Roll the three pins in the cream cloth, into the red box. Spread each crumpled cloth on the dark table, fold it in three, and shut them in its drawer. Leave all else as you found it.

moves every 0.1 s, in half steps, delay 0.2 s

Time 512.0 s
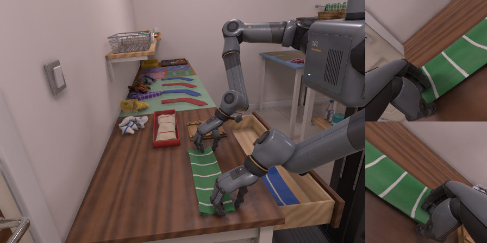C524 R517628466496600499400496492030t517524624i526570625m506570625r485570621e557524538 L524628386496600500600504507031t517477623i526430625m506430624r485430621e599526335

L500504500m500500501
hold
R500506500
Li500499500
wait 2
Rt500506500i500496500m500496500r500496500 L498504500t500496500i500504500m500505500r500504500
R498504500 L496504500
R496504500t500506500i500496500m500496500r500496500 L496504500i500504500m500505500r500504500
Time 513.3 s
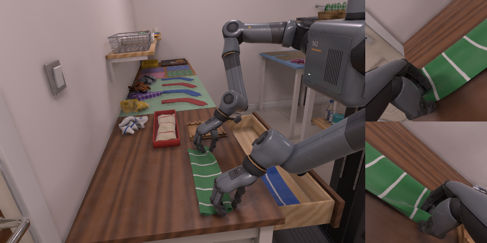C524 R515628466496600499400496492017t517531624i525565624m506564624r486564621e557525537 L522628387495600500600505507020t517473623i525436625m506437624r486436621e598526335

R496506500t500505500i500496500m500495500r500496500 L496504498t500496500i500505500m500504500r500504500
R496506500t500505500i500496500m500495500r500496500 L494504498i499505500m500504501r500504500
R496506502t500506499i500495500m500495500r500496500 L494504500t500496500i499506499m500504500r500504500
Rt500506499i500495500m500495500r500496500 Lt500494500i499507499m500505500r500504500
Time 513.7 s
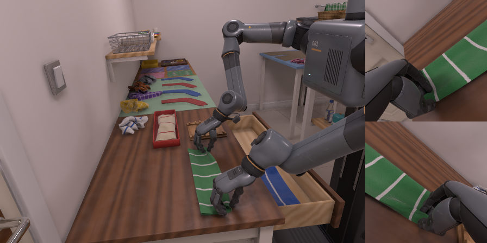C524 R514628466496600499400496492008t517535624i525560625m506559624r486559621e557525537 L521628386495600500600505507013t517471624i525440625m506442624r486441621e598526336

R498506502t500506499i500495500m500495500r500496500 Lt500494500i499506500m500505500r500504500
Rt500505500i499494500m500495500r500496500 L500504498t500495500i500505500m500504501r500504500
R502506502t500505500i499494500m500495500r500496500 Lt500494500i499506499m500504501r500504500
R502506502t500506500i499492499m500495500r500495500 Lt500493499i499506498m500504500r500505500
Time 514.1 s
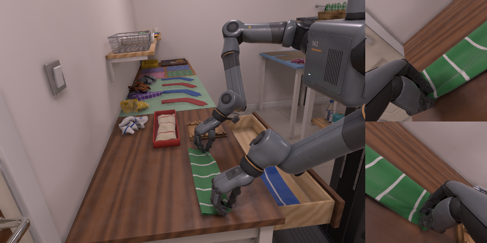C524 R514628466496600499400496492000t517539624i524555625m506553625r487554621e557525537 L521628386495600500600505507003t517466624i524446625m506448624r487445621e597526336

Rt501510497m500497499r500495500 Lt500493500r500505500
Rt502522492i499486495m500493497 Lt501491498i500504499
Rt504532486i498480492m500490495 Lt503480493i499511496m500506497
Rt504535484i498479491m500489495 Lt504470486i499518492m500510495
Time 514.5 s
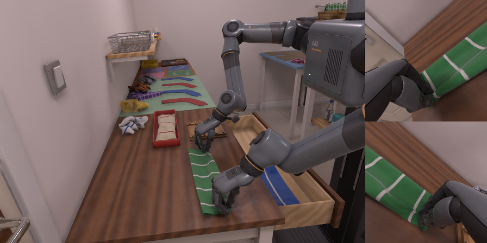C524 R514628466496600499400496492000t517539625i524553626m506552626r487549621e557524537 L521628386495600500600505507000t516464625i524448625m506450625r487451621e597526336

Lt505467485i498519491m500511494
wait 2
Lm500511495
R500502502 L500500500
R500490502e500486498 L500490500e498486500
R500474502e500470498 L500474500500500500500e498470500
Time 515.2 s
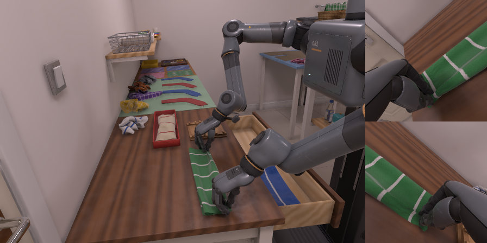C524 R514628466496600499400496492000t516539625i524552625m506551625r487548621e557525537 L521628386495600500600505507000t515463624i524450625m506450625r487452621e597526336

R500456500e500458500 L500456500e500460500
R502446500e502452502 L502446500e504452498
R502448500e502452502 L502448500e502452498
R500454500e500454500 L500454500e500456500
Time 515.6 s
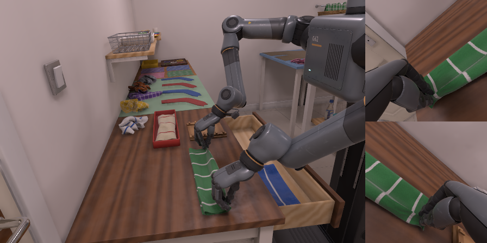C524 R514622466497600499400497492000t516540625i524552625m506551625r487548621e557519537 L521623386496600500600504507000t515463624i524450625m506451626r487452621e597521336

R500456500e500454500 L498456500e500456500
R500458500e500458500 L498458500e500458500
R500460500e500460500 L500460500e500460500
R500464500e500464498 L502462500e500462500
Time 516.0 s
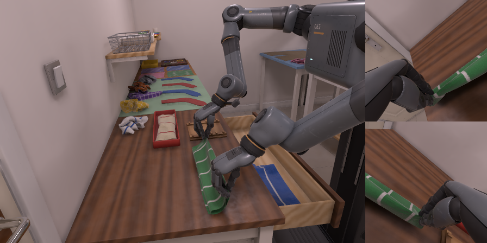C524 R514612466496600499400496492000t516540625i524552625m506551625r487548621e557508538 L521613386496600500600504507000t515463624i524450625m506451626r487452621e598511336

R500466500e500466500 L502464500e500466500
R500464500e500464500 L500464500e500464500
R500464502e500464500 L500464500e498464500
R502472500e498468496 L500472500e494466502
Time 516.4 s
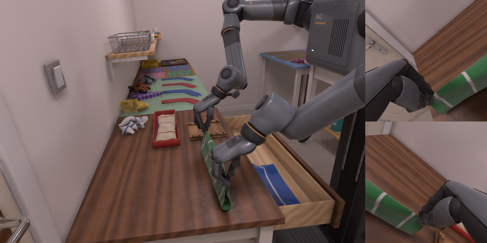C524 R514603466497600499400497492000t516540625i524552625m506551625r487548621e557500538 L521604386496600500600504507000t515463624i524450625m506451626r487452621e598502336

R500484500 L500484500e494476502
R500496500 Le496492502
hold
hold
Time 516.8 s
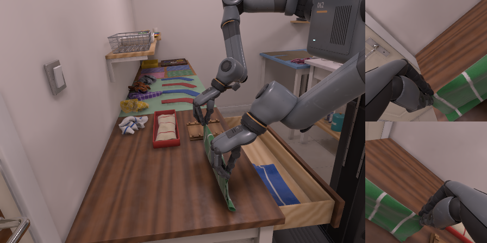C524 R514597466496600499400496492000t516540625i524552625m506551625r487548621e557493537 L521598386495600500600505507000t515463624i524450625m506451626r487452621e597495336

hold
hold
hold
hold
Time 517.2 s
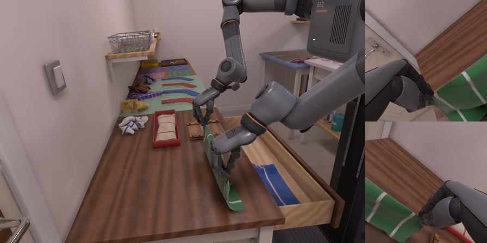C524 R514597466497600499400497492000t516540625i524552625m506551625r487548621e557494537 L521598386496600500600504507000t515463624i524450625m506451626r487452621e597495336

hold
hold
hold
hold
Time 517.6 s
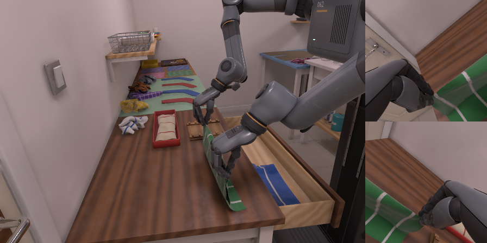C524 R514597466497600499400496492000t516540625i524552625m506551625r487548621e557493537 L521598386496600500600504507000t515463624i524450625m506451626r487452621e597495336

hold
hold
hold
hold
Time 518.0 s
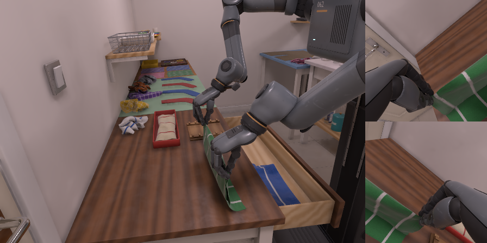C524 R514597466497600499400496492000t516540625i524552625m506551625r487548621e557493537 L521598386496600500600504507000t515463624i524450625m506451626r487452621e597495336

hold
hold
hold
hold
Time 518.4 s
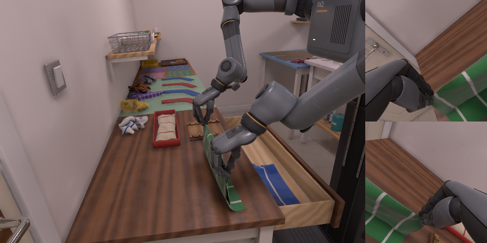C524 R514597466497600499400496492000t516540625i524552625m506551625r487548621e557493537 L521598386496600500600504507000t515463624i524450625m506451626r487452621e597495336

hold
hold
hold
hold
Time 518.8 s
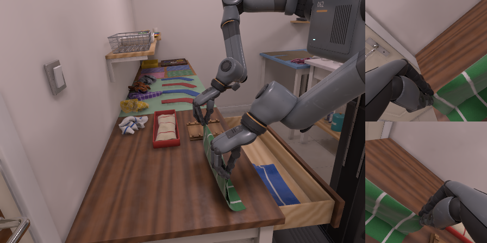C524 R514597466497600499400496492000t516540625i524552625m506551625r487548621e557493537 L521598386496600500600504507000t515463624i524450625m506451626r487452621e597495336

hold
hold
hold
hold
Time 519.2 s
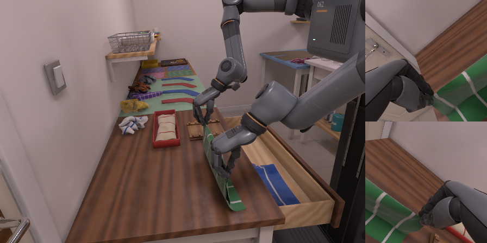C524 R514597466497600499400496492000t516540625i524552625m506551625r487548621e557493537 L521598386496600500600504507000t515463624i524450625m506451626r487452621e597495336

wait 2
R500494500 L500494500
R500482500e500482500 L500482500e502484500
R500466500e500468502 L500466500e502470498
R502452500e500456502 L502452500e502458498
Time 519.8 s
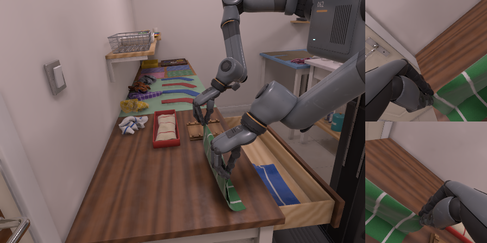C524 R514597466497600499400497492000t516540625i524552625m506551625r487548621e557493537 L521597386496600500600504507000t515463624i524450625m506451626r487452621e597495336

R502450502e500452502 L502450500e502452500
R502456502e500456500 L500456500e498456500
R500468500e498464496 L500468500e494462502
L500484500
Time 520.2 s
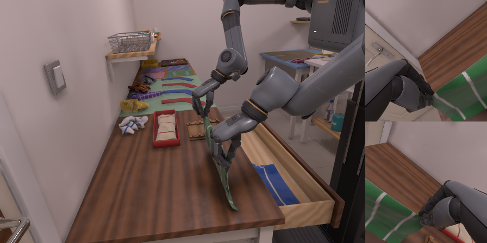C524 R514589466496600499400496492000t516540625i524552625m506551625r487548621e557484538 L521589386496600500600504507000t515463624i524450625m506451626r487452621e598487336

R500498500
hold
hold
hold
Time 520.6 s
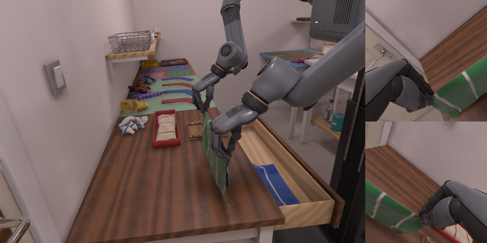C524 R514584466497600499400497492000t516540625i524552625m506551625r487548621e557480537 L521584386496600500600504507000t515463624i524450625m506451626r487452621e597482336

hold
R514496501500500502500 L512496503500500502500
R528494501500500504500 L524492503500500504500
R536492504500502506500 L532490503500500506500
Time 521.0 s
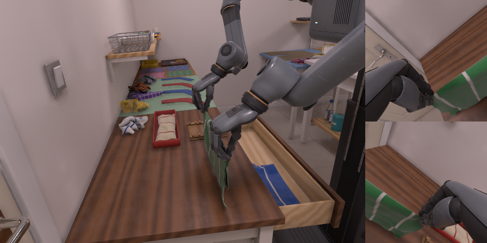C524 R514583466497600499400496492000t516540625i524552625m506551625r487548621e557480537 L521584386496600500600504507000t515463624i524450625m506451626r487452621e597482336

R538492506500502508500 L536490504500500508500
R538492506500500508500 L538492506498500506500
R538494506500500506500e504500506 L538494506500500506500
R538496506500500504500e502496502 L536494506500500506500
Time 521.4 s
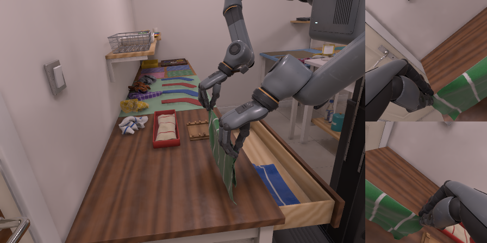C524 R521582466492600499401492493000t516540625i524552625m506551625r487548621e558481540 L527582387491600500599509507000t515463624i524450625m506451626r487452621e602482334

R540496504500500504500 L538496506500500504500
R542496506500500504500 L538496506500500504500
R542498508500500504500e507518518 L540498510
R542498512500500504500e513528525 L540498512500500502500
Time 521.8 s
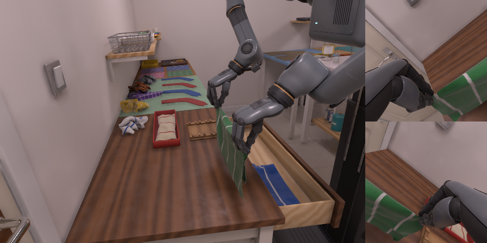C524 R529581468488599499401488493000t516539625i524552625m506551625r487548621e559481541 L535581388487599499599513507000t515463624i524450625m506451626r487452621e607482332

R541500518e515524529 L541500518500500502500
R541502524500500502500e519526533 L541500524500500504500
R541502528e526532539 L543500528
R543502534500500502500e534530548 L543502534500500502500
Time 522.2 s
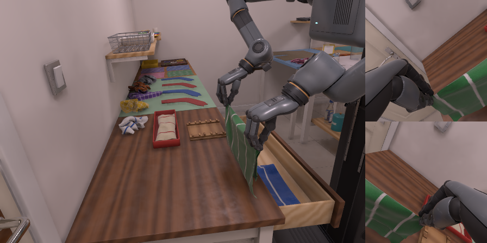C524 R538581470485599499401485493000t516539625i524551625m506551625r487548621e561485546 L543581391485599499599515507000t515463624i524450625m506451626r487452621e611482331

R542502538e540530548 L540502540
R540502542500500502500e546524552 L538502542
R536502544500500502500e548518548 L536502542
R532504545e554514550 L534504544500500502500e467530515
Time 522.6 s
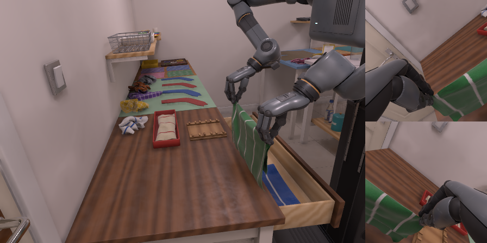C524 R546581476484599499402484493000t516539625i524551625m506551625r487548621e568492556 L551581397483599499598517507000t515463624i524450625m506451626r487452621e610486331

R530506543e558512549 L530504543
R526506543e558506543 L526506543
R522508543e556500539 L524508543
R520512545e553492534 L520510545
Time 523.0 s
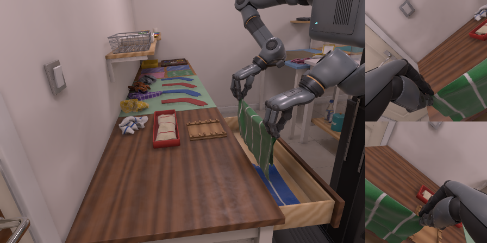C524 R554582487483599499402483493000t516539625i524551625m506551625r487548621e580495567 L560582407482598499598518507000t515463624i524450625m506451626r487452621e603492333

R520516549e553488530 L518514547
R518518551e555490526 L518518549
R516518551e553486524 L518520551
R516522553e545480520 L516522551
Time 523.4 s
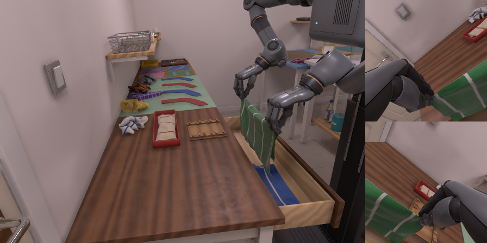C524 R559584497483599499402483493000t516539625i524551625m506551625r487548621e592493575 L564584417482598499598518507000t515463624i524450625m506451626r487452621e595502338

R516522553 L514522551
R514524551e539486514 L514524551
R514524551e540488512 L514524551
R514524553 L512522553
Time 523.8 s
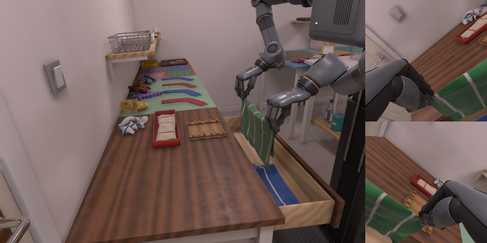C524 R562589508483599499402483493000t516539625i524551625m506551625r487548621e602490579 L568589428482598499598518507000t515463624i524450625m506451626r487452621e588514347

R512522553 L512522551
R512520551 L510520548e486540549
R512520549 L510520548
R510520546 L510518546
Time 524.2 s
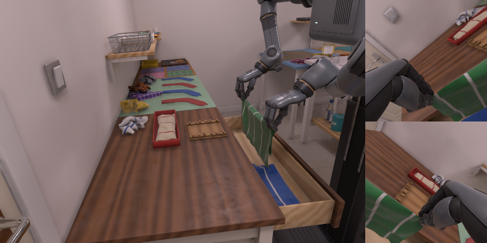C524 R565594519483599499402483493000t516539625i524551625m506550625r487548621e609487582 L570594440482598499598518507000t515463624i524450625m506451626r487452621e585525357

R510518546 L512518547
R510518546 L512518545e498530548
R510518544 L510516544
R510516544 L508516544
